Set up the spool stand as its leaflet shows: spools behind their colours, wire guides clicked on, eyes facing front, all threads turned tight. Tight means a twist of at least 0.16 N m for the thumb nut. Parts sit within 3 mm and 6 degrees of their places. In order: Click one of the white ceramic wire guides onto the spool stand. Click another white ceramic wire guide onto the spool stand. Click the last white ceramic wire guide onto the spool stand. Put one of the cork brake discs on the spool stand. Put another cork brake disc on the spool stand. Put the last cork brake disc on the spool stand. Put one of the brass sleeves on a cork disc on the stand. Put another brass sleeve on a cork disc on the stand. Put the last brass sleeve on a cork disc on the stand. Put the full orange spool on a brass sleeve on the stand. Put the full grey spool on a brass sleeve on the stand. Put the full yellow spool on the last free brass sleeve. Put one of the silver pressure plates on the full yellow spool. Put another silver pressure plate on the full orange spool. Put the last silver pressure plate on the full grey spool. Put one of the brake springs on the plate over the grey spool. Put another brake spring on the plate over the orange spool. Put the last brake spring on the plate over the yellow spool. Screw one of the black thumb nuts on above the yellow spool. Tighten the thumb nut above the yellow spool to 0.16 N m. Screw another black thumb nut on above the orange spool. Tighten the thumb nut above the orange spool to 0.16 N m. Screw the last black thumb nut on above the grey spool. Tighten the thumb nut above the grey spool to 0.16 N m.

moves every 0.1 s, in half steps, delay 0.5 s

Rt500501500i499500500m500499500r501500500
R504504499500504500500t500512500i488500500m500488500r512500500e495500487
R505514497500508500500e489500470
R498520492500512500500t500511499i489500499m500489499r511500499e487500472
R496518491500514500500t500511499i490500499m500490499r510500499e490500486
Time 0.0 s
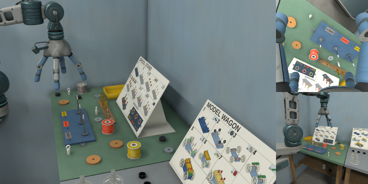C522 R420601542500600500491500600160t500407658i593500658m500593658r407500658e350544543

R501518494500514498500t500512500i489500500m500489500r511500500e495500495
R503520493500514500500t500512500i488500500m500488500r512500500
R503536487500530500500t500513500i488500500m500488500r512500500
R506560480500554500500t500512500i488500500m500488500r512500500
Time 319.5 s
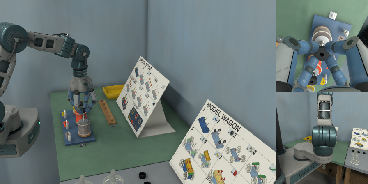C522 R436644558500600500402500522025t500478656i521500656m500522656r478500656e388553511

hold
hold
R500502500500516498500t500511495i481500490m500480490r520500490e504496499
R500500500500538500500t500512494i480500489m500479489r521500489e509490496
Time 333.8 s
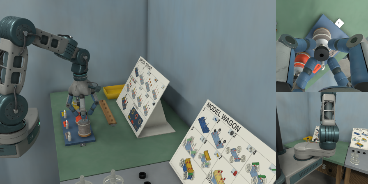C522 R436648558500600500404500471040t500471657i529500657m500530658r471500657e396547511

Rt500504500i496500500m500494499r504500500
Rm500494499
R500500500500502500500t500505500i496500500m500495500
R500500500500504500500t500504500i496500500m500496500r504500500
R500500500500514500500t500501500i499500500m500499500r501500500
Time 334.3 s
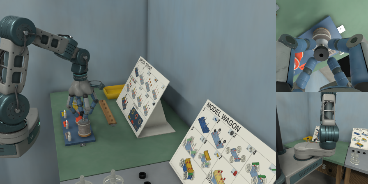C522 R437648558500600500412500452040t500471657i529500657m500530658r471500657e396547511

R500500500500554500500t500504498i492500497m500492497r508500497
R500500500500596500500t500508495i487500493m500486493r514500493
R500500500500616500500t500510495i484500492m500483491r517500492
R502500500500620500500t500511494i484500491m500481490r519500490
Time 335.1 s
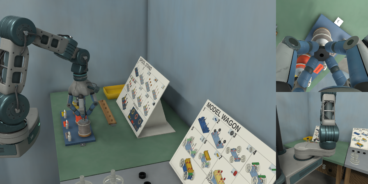C522 R436648558500600500400500499025t500478656i521500656m500522656r477500656e396547511

R504498499500622500500
R504498499500620500500
R504498499500620500500
R504498499500622500500
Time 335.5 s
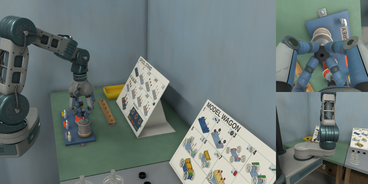C522 R436648558500600500436500576024t500479655i521500655m500522656r478500656e396547511

R503498497500622500500
R503498497500622500500e492508500
R503498497500622500500
R503498497500622500500
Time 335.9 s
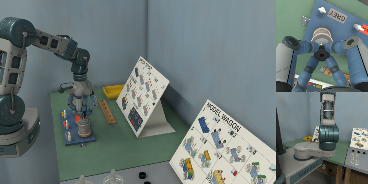C522 R436648559500600500518500598024t500479655i521500655m500522656r478500656e395548511

R503498497500620500500
R503498497500620500500
R501498496500622500500
R501498496500622500500e489506498
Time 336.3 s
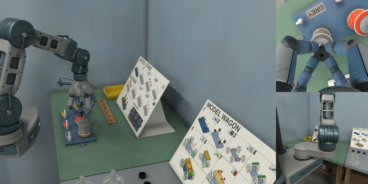C522 R436649559500600500588500548024t500479655i521500655m500522656r478500656e394549511

R501498496500622500500
R501498496500622500500
R501498498500620500500
R501498498500612500500
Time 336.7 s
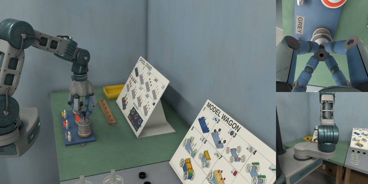C522 R436649559500600500593500463024t500478656i521500655m500521656r478500656e394550512

R500498498500572500500
R500498498500528500500
hold
hold
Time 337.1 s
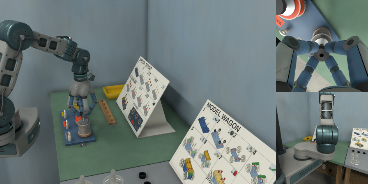C522 R437649559500600500530500404024t500478656i521500655m500521656r478500656e393551512

Rt500508496i486500493m500485492r515500492
R500498498500496498500t500503499i495500498m500495498r505500498
R500498498500488498500t500499500i501500500m500501500r499500500
R500498498500474500500t500497500i503500500m500503500r497500500
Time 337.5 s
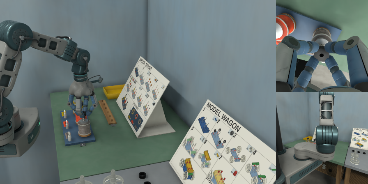C522 R437649559500600500486500401024t500479656i521500655m500521656r478500656e392551512

R500498498500438500500i503500500m500503500e500502500
R500500500500402500500
R500500500500384500500
R502500500500380500500
R500500500500380500500
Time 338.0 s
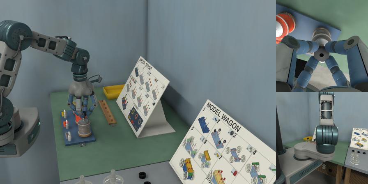C522 R437648558501600500492500400027t500477656i522500656m500523656r476500656e392551512

R500500500500380500500
R500500500498380500500e502500501
R500500500498380500500
R500498500500380500500
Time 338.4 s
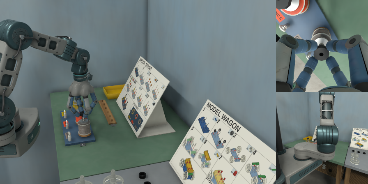C522 R437648558500600501559500419032t500474656i525500656m500525656r474500656e392550511

R500500500500380500500
R500500500500380500500
R500500500500380500500
R500500500500380500500
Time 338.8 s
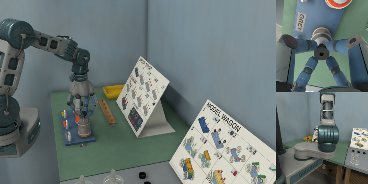C522 R437648558500600500600500494032t500474656i525500656m500525656r474500656e394550511

R500500500500380500500e499502502
R500500498500380500500i498500499
R498500499500380498500
R500500502500380498500
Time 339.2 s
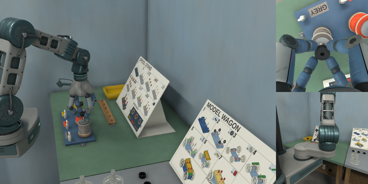C522 R437648558500600500568500573032t500475656i525500656m500525656r474500656e395549511

R502500500498380500500
R500500500500380500500
R500500500500380500500t500499500i501500500m500501500r499500500
R500500500500380498500
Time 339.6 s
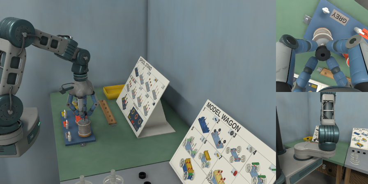C522 R436648558500600500487500599032t500475656i525500656m500526656r474500656e395548511

R500498500500380498500i501500501
R500500500500380500500t500499501i502500501m500501500r499500501e498502499
R500500500500388500500t500498501i503500501m500502500r498500501
R500500500500428500500t500498501i503500501m500502501r498500501
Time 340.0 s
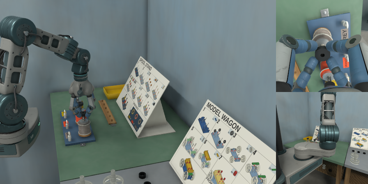C522 R437648558500600500415500553032t500475656i524500655m500526656r474500656e396547511

R500500500500472500500t500498501
R500500500i502500501m500501501
Rr499500500
Rt500505500i496500500m500495500r504500500
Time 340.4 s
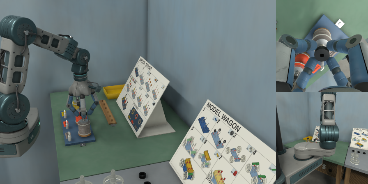C522 R437648558500600500405500469035t500473656i526500656m500527657r473500657e396547511

Ri496500500
R500500500500502500500t500505500i496500500m500495500r504500500
R500500500500506500500t500503500i496500500m500496500r504500500
R500500500500514500500t500503498i495500498m500494497r506500497
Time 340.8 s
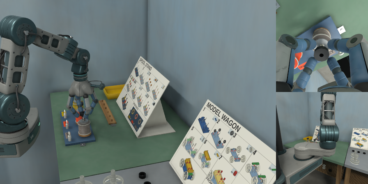C522 R437648558500600500414500449039t500471657i529500657m500529658r471500657e396547511

R500500500500554500500t500507496i490500495m500488494r512500494
R500500500500596500500t500509496i487500494m500485493r515500493
R502498500500616500500t500510496i487500494m500485493r515500493
R502498500500620500500t500511495i485500493m500482491r518500492
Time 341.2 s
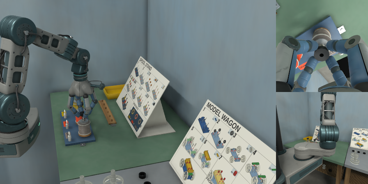C522 R437648558500600500414500450029t500476658i525500657m500524658r475500657e396547511

R502498500500622500500t500512494i483500491m500479489r520500490
R502498500500622500500t500513493i482500490m500478488r521500489e496506501
R502498500500620500500
R502498500500620500500t500512494
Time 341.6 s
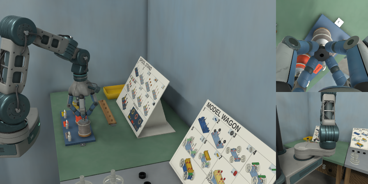C522 R436649558500600500400500495026t500478656i521500656m500522657r477500656e396547511

R502498500500622500500
R502498500500622500500
R504498499500620500500e494508501
R504498499500620500500
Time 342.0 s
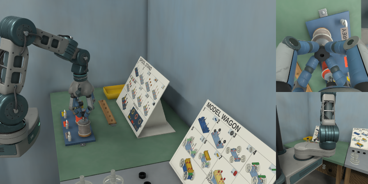C522 R436649558500600500433500574025t500479656i521500656m500522657r477500656e396547511

R504498499500622500500
R504498499500622500500
R503498497500622500500
R503498497500622500500
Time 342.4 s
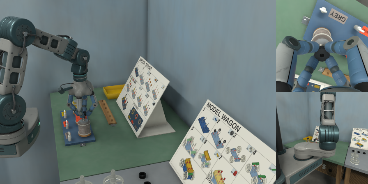C522 R436649559500600500515500599024t500479656i521500656m500522656r477500656e395548511

R503498497500620500500
R503498497500620500500e491508498
R503498497500622500500
R501498496500622500500
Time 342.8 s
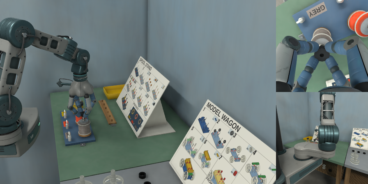C522 R436649559500600500586500551024t500478656i521500656m500522656r478500656e394549511

R501498496500622500500
R501498496500622500500
R501498496500620500500e490506500
R501498498500612500500
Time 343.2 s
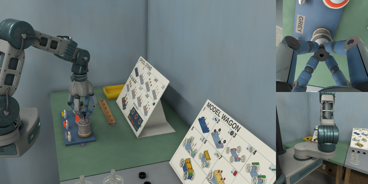C522 R436649559500600500594500466024t500478656i521500655m500522656r478500656e394550512

R501498498500572498500
R501498498500528500500
hold
hold
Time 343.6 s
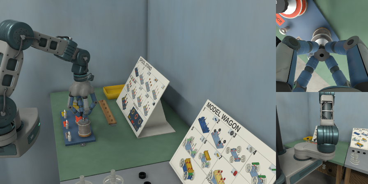C522 R437649559500600500533500406024t500478656i521500655m500522656r477500656e393551512

Rt500510495i487500493m500484492r516500492
R500498498500496500500t500503499i495500498m500494498r505500498
R500498498500488500500t500499500i501500500m500501500r499500500
R500498498500474500500t500497500i503500500m500503500r497500500
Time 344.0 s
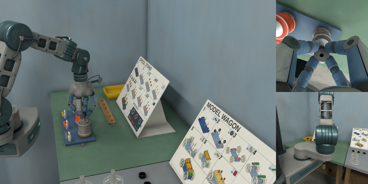C522 R437649559500600500490500400024t500478656i521500655m500522656r477500656e392552512

R500498498500438500500t500497500i503500500m500503500r497500500
R500498500500402500500
R500500500500384500500
R500500500500382500500
R500500500500382500500e502500500
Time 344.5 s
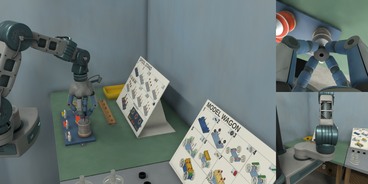C522 R437649559500600500496500400028t500476657i522500656m500523657r476500657e392551512

R500500500500380500500i501500500m500502500
R500500498500380500500t500498500i503500501m500503500r499500500
R502500500500382500500r498500500
R500500500500382500500
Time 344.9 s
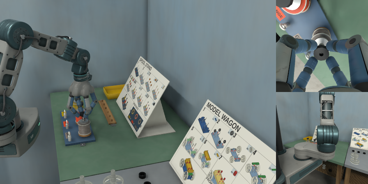C522 R437649558500600500562500421033t500474657i525500656m500525657r473500657e393550511

R500500500500382500500t500499501i502500501r499500501
R500500500500380500500t500499501m500501501r499500501
R500500502500380500500e500502502
R500500502500382500500
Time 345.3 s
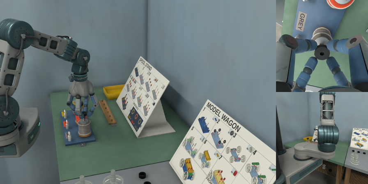C522 R437649558500600500600500497036t500473657i527500656m500527657r473500657e394550511

R498500500500382498500i501500500
R500500500500382498500
R500500500498382500500
R500500500498380500500
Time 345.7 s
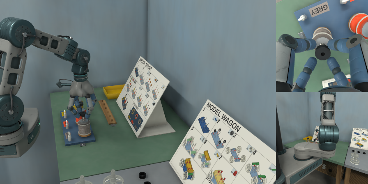C522 R437649558500600501567500575039t500471657i528500657m500529657r471500657e395548511

R500500500500380500500
R500500498500382500500
R500498500500382498500
R500500500500382498500
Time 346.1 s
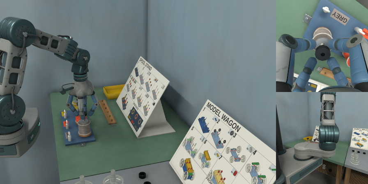C522 R437649558500600500486500599039t500471657i529500657m500529658r471500658e395548511

R500500500500382500500
R500500500500382500500e498504500
R500500500500388500500
R498500499500428500500
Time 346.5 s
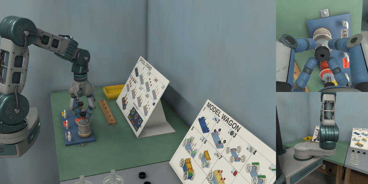C522 R437649558500600500415500553039t500471657i529500657m500529658r471500658e396547511

hold
hold
R500498500
Rt500505500i495500500m500494500r505500500
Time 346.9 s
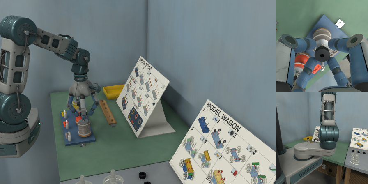C522 R437649558500600500405500470039t500471657i529500657m500529658r471500658e396547511

hold
Rt500505500m500494500r505500500
R500500500500504500500t500501500i499500500m500498500r501500500
R500500500500514500500t500504498i493500497m500492496r508500496
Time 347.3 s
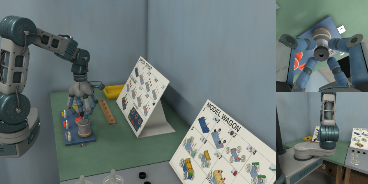C522 R437649558500600500413500450039t500471657i529500657m500529658r471500658e396547511

R500500500500550500500t500508496i487500494m500486493r514500493
R500500500500588500500t500510495i486500493m500483492r517500492
R502500500500606500500t500510495i486500493m500483491r518500492
R502498500500608500500t500512494i484500492m500480490r520500490
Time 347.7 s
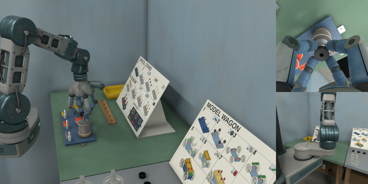C522 R437649558500600500413500451030t500476658i525500657m500524658r474500658e396547511

R502498500500610500500t500513494i482500491m500478488r522500489
R502498500500610500500i481500490m500477488r523500488e494506501
R502498501500610500500
R502498500500610498500
